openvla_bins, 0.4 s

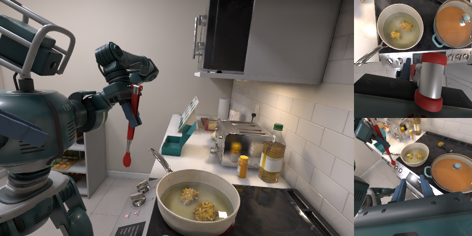R -216 23 272, 51 49 71, 73 20 -66, 36. L -124 14 546, 35 93 8, -33 20 -92, 13. Base. Camera 470, 6 -97 -24

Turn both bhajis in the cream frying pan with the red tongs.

128 128 128 128 128 128 83 128 128 128 128 128 128 20 128 128 128
